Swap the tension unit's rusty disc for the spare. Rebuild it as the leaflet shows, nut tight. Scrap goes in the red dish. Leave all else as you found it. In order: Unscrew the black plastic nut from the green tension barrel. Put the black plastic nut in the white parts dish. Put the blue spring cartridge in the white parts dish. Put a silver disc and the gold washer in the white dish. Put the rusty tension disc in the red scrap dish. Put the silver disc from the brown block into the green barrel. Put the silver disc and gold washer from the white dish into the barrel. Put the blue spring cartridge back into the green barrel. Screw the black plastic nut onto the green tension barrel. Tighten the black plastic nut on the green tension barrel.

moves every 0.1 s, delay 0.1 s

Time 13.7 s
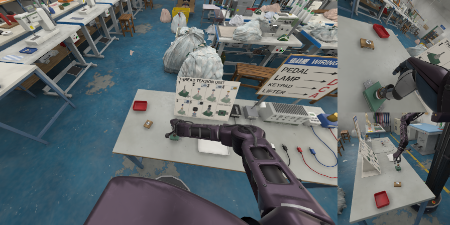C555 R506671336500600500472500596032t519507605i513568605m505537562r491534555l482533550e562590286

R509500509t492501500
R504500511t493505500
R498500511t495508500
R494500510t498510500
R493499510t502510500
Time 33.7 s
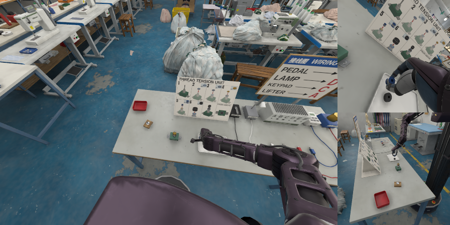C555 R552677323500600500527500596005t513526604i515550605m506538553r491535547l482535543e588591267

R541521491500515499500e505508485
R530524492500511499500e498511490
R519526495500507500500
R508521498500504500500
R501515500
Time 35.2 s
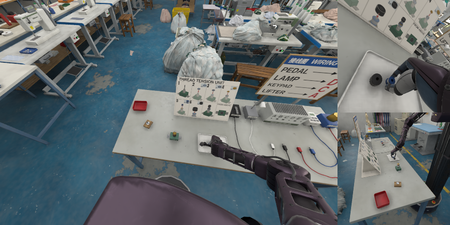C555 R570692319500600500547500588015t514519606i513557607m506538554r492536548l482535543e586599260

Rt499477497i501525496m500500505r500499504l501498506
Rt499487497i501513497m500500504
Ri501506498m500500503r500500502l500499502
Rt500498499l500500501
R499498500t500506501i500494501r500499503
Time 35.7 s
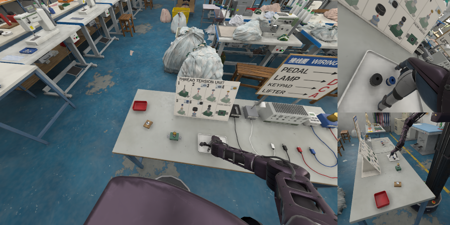C555 R570692319500600500547500588061t513489603i513588604m506537562r492535553l482533549e586600260

R499491500t500512499i499489496r500499502
R498482500t500515493i500489491
R490473502500496501500t500514487i500492488
R479469504500492502500t500510488i501492489e512482505
R467473507501489503500t500510493i500490494e505485510
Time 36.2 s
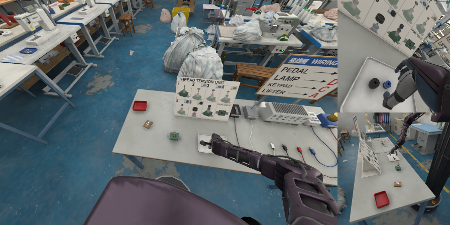C555 R566683320499600500543500590034t513507595i513572596m506537563r492534555l482533550e590596260

R459480509501486505500t501510497i501490497e498490513
R454483511500484505500t500504499i500498499
R455486510500484505500t500505499i500497499m500500498r500500498l500500499
R454487510500483505500t500501500i500498500m499500500r500500501l501500500
R454487510501484505500r500500501l500500501e488494519
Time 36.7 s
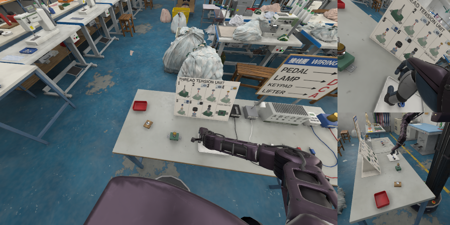C555 R544674324491600500517502599019t513518590i514562591m506537562r492534555l482533550e589591266

R455486510501484505500t500498500m500500501r500500501l500500501e486492521
R455487510500484505500t500503500i501495499m500500499r500500499l500500499e484492520
R454488510500484505500t500501500i500498500m501500500r500500499l500500499e481493521
R455490510501484505500t501505499i501495498m500500498r500500498l500500499e479493521
R460498508501486505500t501500500i499502500m500500501r500500501l500500501
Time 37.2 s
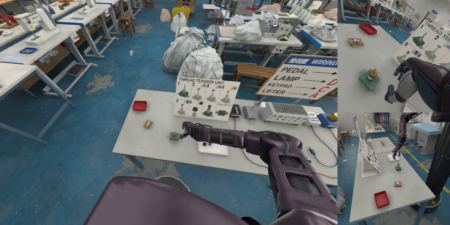C555 R519667330482598496486501599016t514519590i514558591m505537562r492534555l482533550e580587277

R468508507500489504500r500500501
R482522503500494502500t500498501
R493530501i500501501
R499528500
R500521499
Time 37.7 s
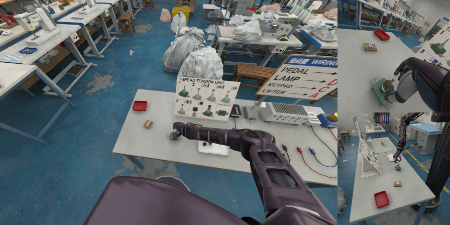C555 R508676332478597494473500596017t514519590i514560591m505537563r492534556l482533550e569592282

R499512499500500500500
hold
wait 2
Rt500505500i500495500
hold
R500499500i500495500
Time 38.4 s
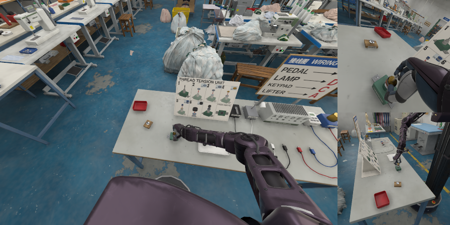C555 R508680332478597494473500596015t514520591i514559592m505537563r492534556l482533550e566596280

Rt500498500i501495500
Ri501495500
Rt500501499i500498499
R499500499t501506498i501495497m500500498r500500498l500500498
Rt501510497i501493496m500500497l501500498
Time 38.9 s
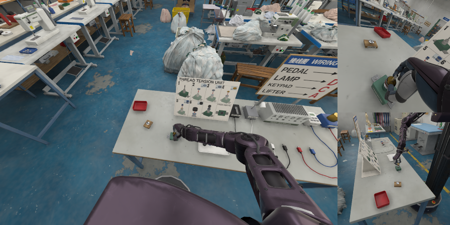C555 R509680332478597494473500596012t514520591i515553592m505537563r492534556l482533550e566596280

R499494499i502491495r500500497
R499484499t500510496i502489495m500500497l501501498
R499475500r500500498l501500498e512482507
R499470500m500500497r500500498l500500498e513477509
R506472497500502500500t501511495i502488494r500500498l500500498
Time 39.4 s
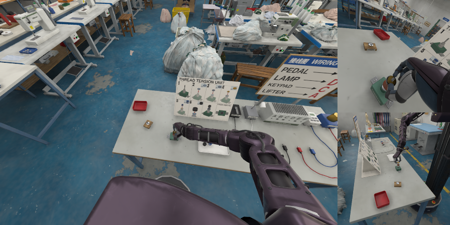C555 R509674332478597494473500596011t514522591i515554592m505537558r492534552l483533547e569592281

R519479494500507500500m500500497r500500498l500500498
R533490492500511500500r500500498
R541504490500514500500m500500498r500500498l500500498
R545513489500516500500m500500498r500501498e524510472
R545516488500516500500e520510472
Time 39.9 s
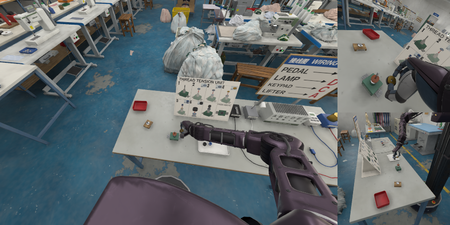C555 R522666329478597498488500599011t515522592i516553592m505537555r492533549l482533545e582588275

R545516489500516500500e518510471
R545515489500516500500e516509472
R546515489500517499500m500501499r499501499l500501499e514508473
R545515489500517499500e511508475
R545516489500516500500e510507476
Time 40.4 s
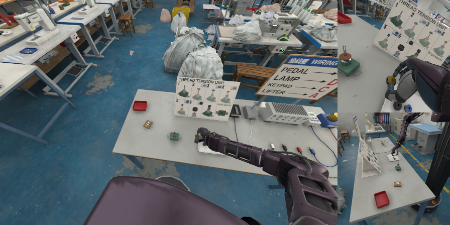C555 R547675324478597504519500598011t515522592i516553592m505537553r492535548l482533543e592593261

R544516489500516500500e508506479
R544517489500516500500e505507481
R543519489500515499500e501508483
R535522491500513499500e496511489
R523525494500509500500e490514495
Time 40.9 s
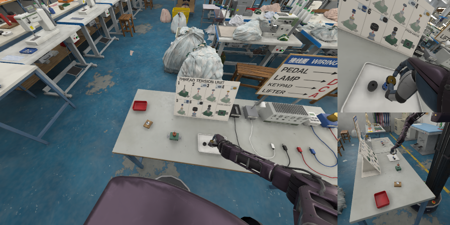C555 R572684318480597510547500588011t515522592i516553592m505538553r491535547l482534543e595597250

R512524497500505500500e487515499
R504519499e488513501
R500512499e491509501
R499504500e496504500
Ri501489495r500501500l500501500e498502500
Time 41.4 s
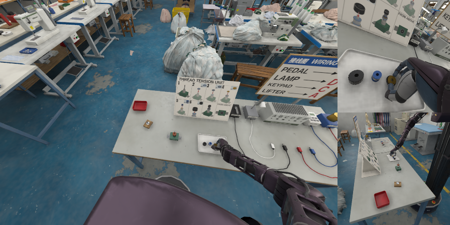C555 R579695317481597512555501584011t515522592i516554592m505538553r491535547l482534543e590603249

hold
hold
hold
R499500500
hold
hold
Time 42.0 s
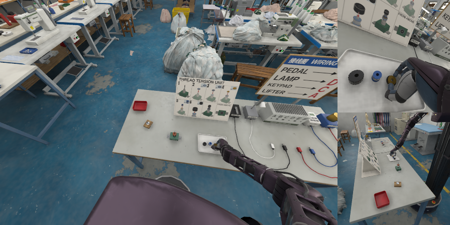C555 R579695317481597512555500584011t515522592i515554592m505538553r491536547l481535543e590603249

hold
R499500500
hold
Rt499511494
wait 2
R499501500t500506498i501494498
R499502499t501500500i500499500
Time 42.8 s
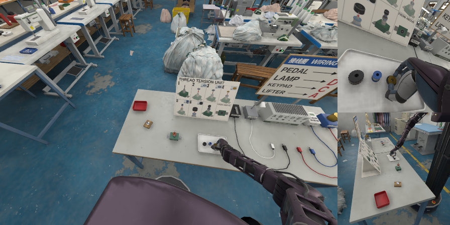C555 R579695317481597512555500584011t514522591i515554592m505538553r491536547l481535543e589603249

Rt500498500i500502500
R499502500500499500500t500495500i500504500
R499502500t499493500i499509500m500499502r500500501l500500501
R499499500t499495499i499507499m500500505r500499504l500500503
R498491500m500500505r500499503l500499503
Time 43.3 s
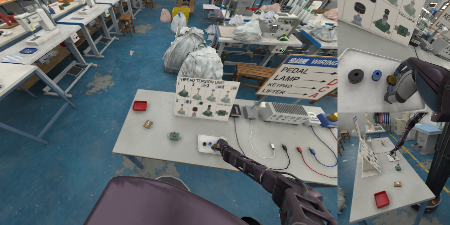C555 R579696317481597512554500584019t514517591i514560592m505537554r491536548l481535543e589604249

R497481501t500501499i500501499m500500505r500499505l501498505
R487472503500497499500t500502500i500499500m500500504r500500503l501498503
R474467506500492499500t500502500m500499504r500500503l501499502
R461471508500487500500l500500501e508485511
R453478511500484501500l500500502e500489518
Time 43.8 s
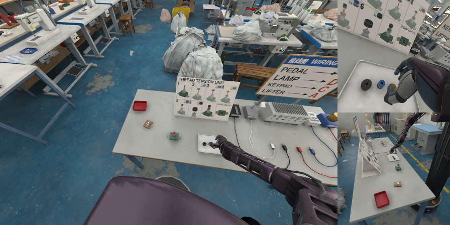C555 R571683318481598511547500588020t514517590i514561591m505537561r491535553l482533548e594598249

R448482512500482501500m500500501r500500501e494493522
R448484512500482500500e491494524
R448485512500482500500r500499501
R448485512500482500500
R448485512500482500500
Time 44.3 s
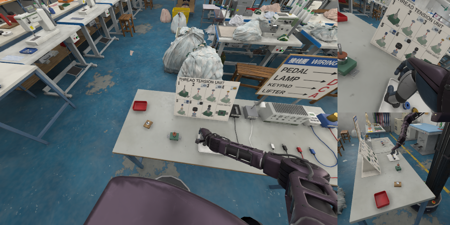C555 R544674324478597504516500599019t514517590i514561592m505537562r492534555l482533550e591594260

R447484512499482500500e480489533
R447485512499482500500e477486535
R449487511500482500500e474487533
R454496510500484500500e471493527
R462506508500487500500e470500520
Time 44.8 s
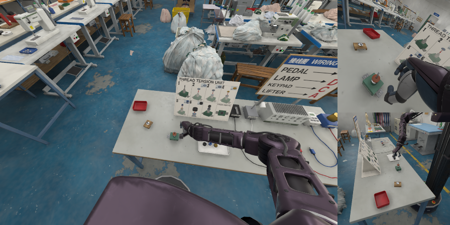C555 R516667330478598496482500598019t514517590i514561592m505537562r492534555l482533550e580588277

R478516504500493500500e477508509
R493522501e485514500
R499525499
R500523499
R499518500
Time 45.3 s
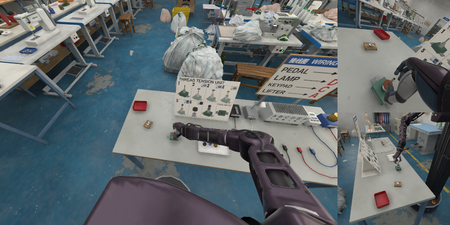C555 R508677332479597494473500596019t514517590i514561592m505537562r492534555l482533550e568593281

R499513500
R499507499
hold
hold
hold
R500499500
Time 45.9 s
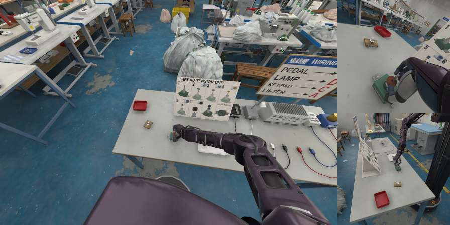C555 R508682332479597494473500596019t514517590i514561592m505537562r492534555l482533550e565597280

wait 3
Rt501505500i501495500
hold
R498499500i500495500
Rt500502500i500495500
Rt499497500i500495500
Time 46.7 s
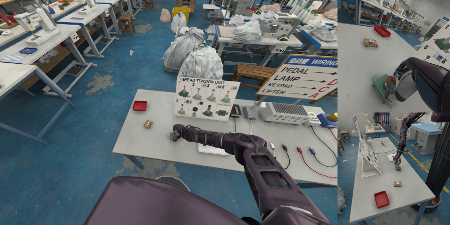C555 R509682332479597494473500596013t514521591i514556592m505537562r492534555l482533550e565597280

R499500500i501495500
Rt500501499i500499499
Rt501507498i501496497m500500498r500500499l500500499
Rt501511497i501492496m500500497r500500497l501500498
Rt501511496i502490495
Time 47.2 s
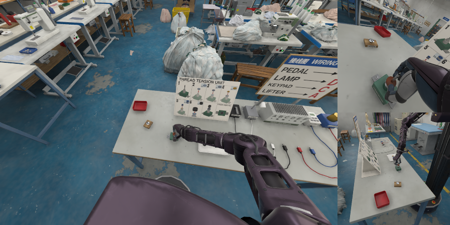C555 R508681332479597494473500596012t514521591i515553592m505537562r492534555l482533550e565597280

R499494500i502488495m500500497l501500498
R499482500i502488494r500500498l501500498
R499472500m500500497r500500498
R499467500r500500498l500500498e515477508
R499467500e513476508
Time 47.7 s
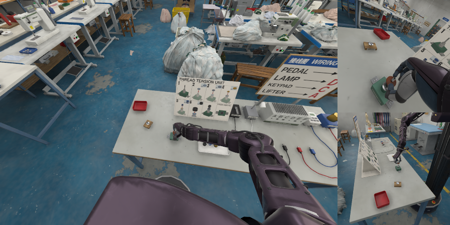C555 R508675332479598494473500596011t515521591i515554592m505537558r492534551l483533547e569593281

R499471499m500500498r500500498l500500498e511479507
R499480499
R499491499
Rt499510495m500501498r500501498l500501499
hold
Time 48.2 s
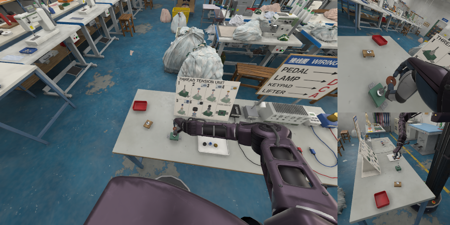C555 R508662332479598494474500596011t515522591i515554592m505537555r492534549l482533545e574583284

hold
B501500502
B502502508
Ri502489494r500501499l500501499 B504503518
B507505528
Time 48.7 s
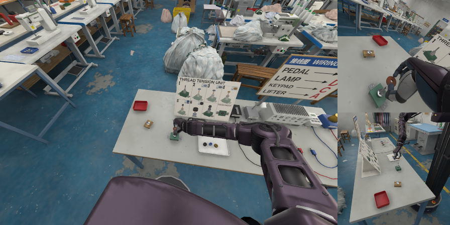C555 R508662332478597494473500596011t514522592i515554592m505538553r492534548l482534544e574583284

B509507537
B511509545
B513510552
B515511559
B516512565
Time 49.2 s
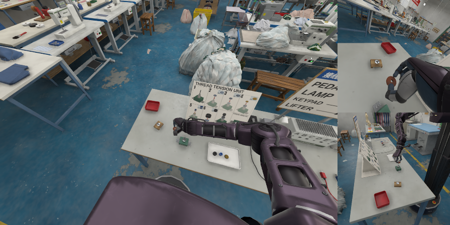C555 R508662332479597494473500596011t514522592i515554592m505538553r492535547l482535543e574583284

B517514571
B518515574
B519516578
B519515579
B519515579
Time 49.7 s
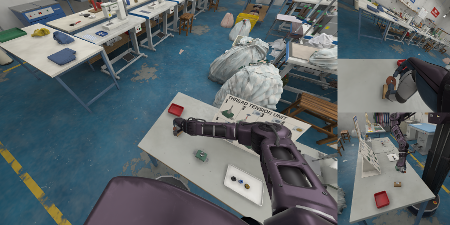C555 R508662332479597494473500596011t514522592i515554592m505538553r492535547l482535543e573583284

B520516580
B519516578
B518515575
B517514571
B516513566
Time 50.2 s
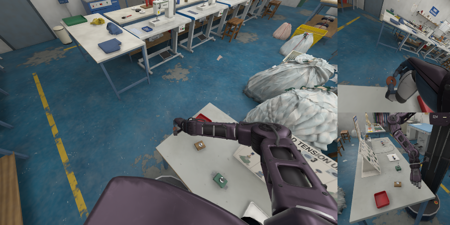C555 R508662332479597494473500596011t514522592i515554592m505538553r492535547l482535543e574583283

B515512561
B513510555
B512509547
B510507538
B507505530
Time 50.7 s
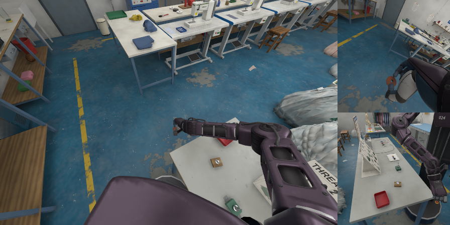C555 R508662332479597494473500596011t514522592i515554592m505538553r492535547l482535543e574583283

B505504521
B503502512
hold
hold
hold
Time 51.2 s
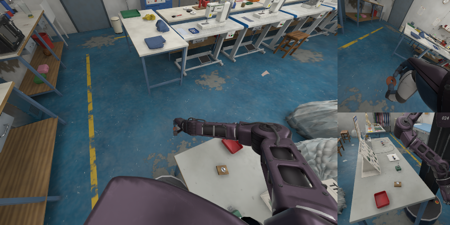C555 R509662332479598494473500596011t514522592i515554592m505538553r492535547l482535543e574583283

hold
hold
R509502498500503500500
R522504496500506500500
R535506494500509500500
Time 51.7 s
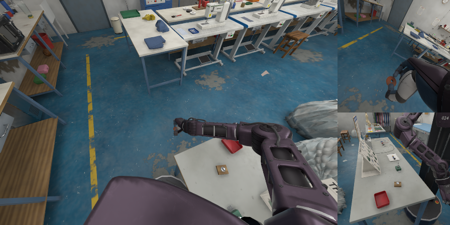C555 R509662332478597494474500597011t514522592i515554592m505538553r492535547l482535543e575584283

R544508493500511500500
R550510493500513500500e526504475
R550510493500514500500e524503474
R550510492500513500500e522503473
R551510492500513500500e520503473
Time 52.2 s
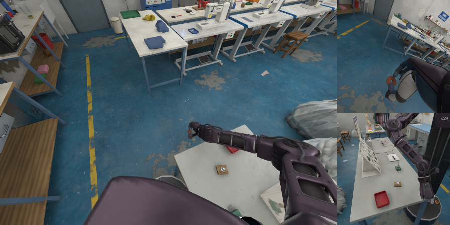C555 R534667329478597499496500600011t514522592i515554592m505538553r492535547l482535543e588587271

R551510493500514500500t499511494i502489495r499501500e517503475
R551510493500514499500e515502477
R551510493500514499500e513501478
R551509493500514500500e511501479
R551509492500513500500e509501481
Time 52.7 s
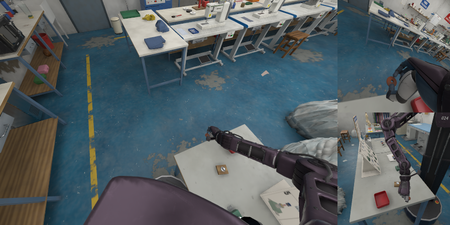C555 R563672325478597504522500598011t512522591i514554593m505538553r491536547l482535543e597588258

R551509493501513499500e507502484
R550510493500513499500
R550511493500514500500
R544512494500512500500
R537514495500510499500
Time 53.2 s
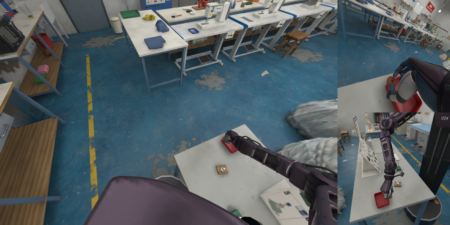C555 R591678322480597510545501589011t512522591i514554593m505538553r491536547l482535543e600589250

R525515496500507499500t502509495
R513513498500504500500
R505508498
hold
hold
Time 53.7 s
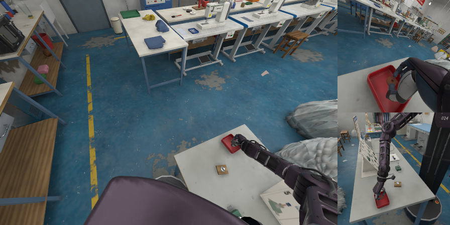C555 R603685320481597512555501584011t513522591i514554593m505538553r491536547l482535543e597593250

hold
R502501500501497499500
R505504500501494499500
R504512499500494500500
R502519499500496500500
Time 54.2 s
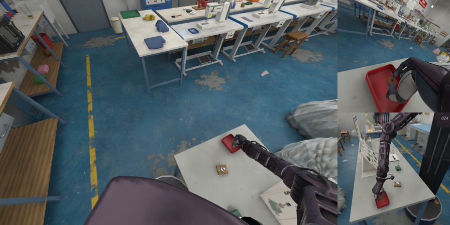C555 R605687320481597512550500586011t513522591i514554593m505538553r491536547l482535543e596594250

R500520500500498500500
R499516500
R499508500
hold
R499501499
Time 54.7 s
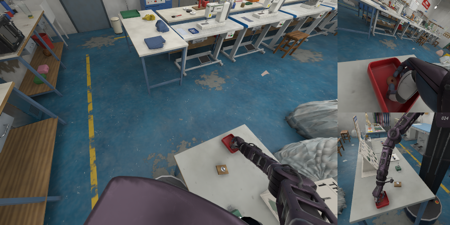C555 R606694320480597511548500588011t513522591i514554593m505538553r491536547l482535543e588602255

hold
R499500500
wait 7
Rt500509496
Rt500504498i501494497
R499501499500499500500t500499500i500501500
Rt500497500i500502500
Rt499495500i499505500
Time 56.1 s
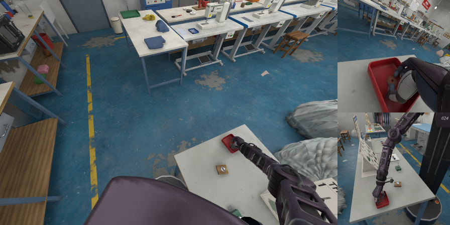C555 R606695320480597511547500588012t513522591i514555593m505538553r491536547l482535543e587602255

Rt499497500
R499499500499499500500t500499500
R499493500500500500500t500501500
R499485500500501500500
R500477499500501500500t501501500m500499503r500499503l500499503
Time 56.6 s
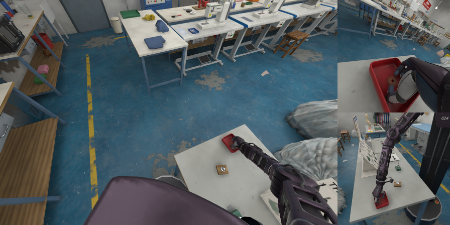C555 R606693320480597511547500588017t513519591i514559593m505538553r491536547l482535543e588601254

R498472497i500500499m500499506
R490471486500501500500m500499506r500499506l501499505
R482474474500502500500m500500505r500499504
R475483465500503500500m500500504r500500503l500500502
R471493460500503500500r500500502l500500501e509499462
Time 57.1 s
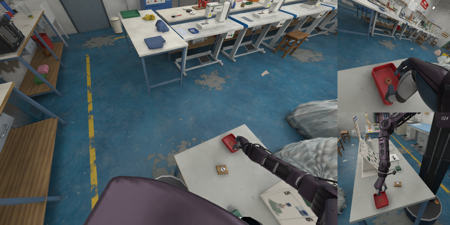C555 R601679313481598511550500587016t514519591i514559592m505536560r491534553l482534548e602590243

R471499458500503501500l500500501e505501466
R471502458500503501500l501499502e502502468
R471503458500503500500r500500501l500500501
R471504460500503500500l500500501
R474507464500503500500r500499501
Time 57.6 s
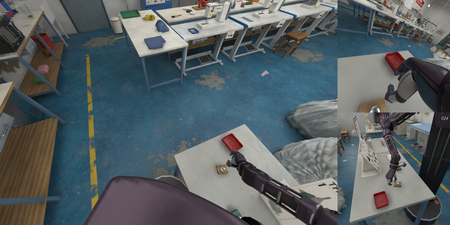C555 R586679290482598512555500583016t514520591i514559592m505536562r491534555l482533550e605590224

R479509470500503501500
R486513481
R493514492
R497510498
hold
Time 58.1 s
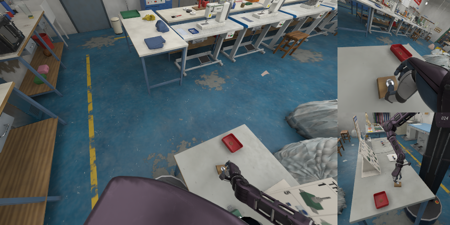C555 R578685279481597513558500582016t514520591i514559592m505536562r491534556l482533550e602594216

hold
hold
R503505502t500498500i500502500
R505511504500501499500
R503512503e496506507
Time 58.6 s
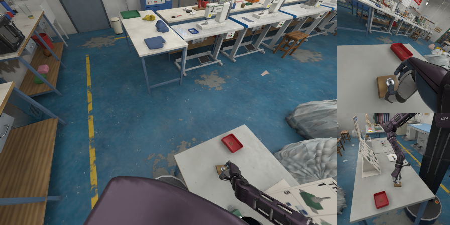C555 R579687280481597513558500582017t514519591i514560592m505536562r491534556l482533550e601595217

R500510501
R499505501
R499502500
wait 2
Rt501505500i501495500
hold
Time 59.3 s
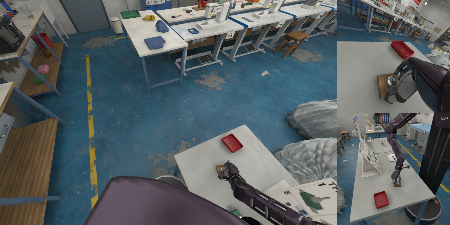C555 R580691280482597513558500581019t514518591i514561592m505536562r491534556l482533550e600598219

Ri501495500
Ri500495500
Rt500497500i500499500
Rt500501498i500496498m500500499r500500499l501500499
R499499500t500502498m500500498r500500498l501500498
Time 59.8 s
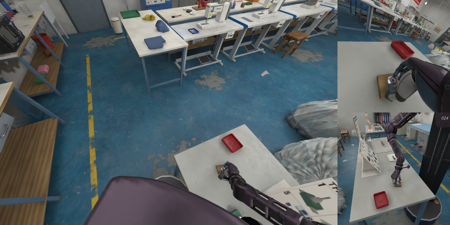C555 R580691280482597513559500581012t514521591i515556592m505536562r491534556l482533550e600598219

R499491500t500504498i501495498m500500497
R498482502500499500500t500504499r500500498l500500498
R489474509500496501500t500505499i501494498m500500497r500500498l500500498
R479470516500493501500t500504499r500500498
R468475524500489502500m500500497r500500498l501500498
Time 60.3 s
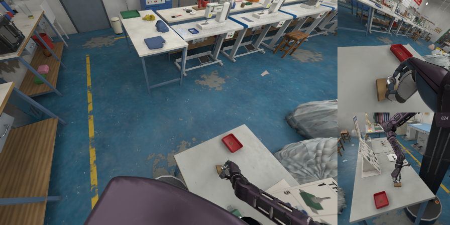C555 R578684281481597513557500582011t515522591i515555591m505537559r491533553l482533548e602594218

R461483530500486502500t500505498r500500498e499503524
R457488532500484502500t500504498i501495498m500500497r500500498l500501498e496506531
R457490532500484502500r500501498e494506533
R457490532501485502500m500501498l500501498e491506534
R457490532501485503500r500501499e489505537
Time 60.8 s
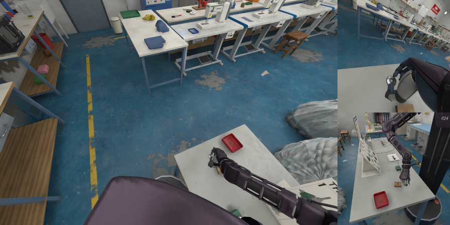C555 R558674296476597507534501594011t515522591i515554592m505537555r492534550l482534545e601595231

R457490532500484503500
R457490532500484502500t500505498i501494498r500501499
R456490533500485502500t500506497i501493497m500500499
R457490532501485502500t500507497i501492497r500501499e481495544
R457490532501485502500t500508496i501491496r500501499l500501499e478490546
